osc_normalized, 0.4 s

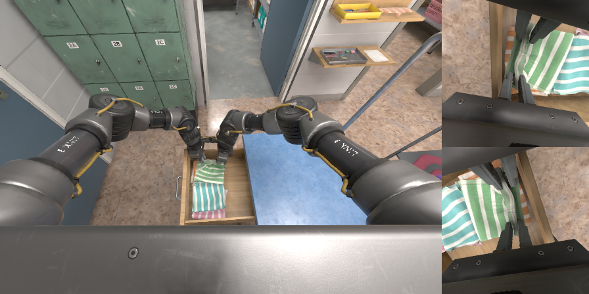R 507 7 790, -4 19 -98, 99 -11 -6, 14. L 518 92 791, -8 -18 -98, -99 10 6, 14. Base. Head 0 58. Camera 119 -1 1546, 53 0 -85, 0 -100 0

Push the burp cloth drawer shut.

[0.031, -0.002, 0.081, 0.012, -0.074, 0.024, 0.75, 0.016, -0.006, 0.080, 0.004, -0.068, 0.031, 0.75, 0.000, 0.000, 0.000, 0.000, 0.000]
